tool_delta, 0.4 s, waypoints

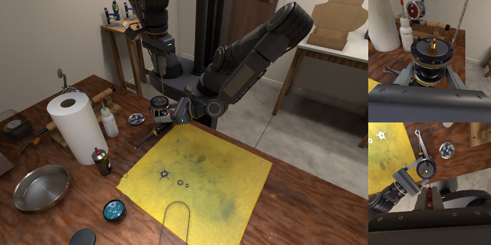R -82 352 632, 0 100 0, -70 0 71, 11. L -89 523 606, -91 34 25, 27 1 96, 69. Base. Camera 594, 0 69 73, 100 0 0

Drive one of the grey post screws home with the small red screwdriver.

R498503502500500613489 L502500499500501499490 B500500500
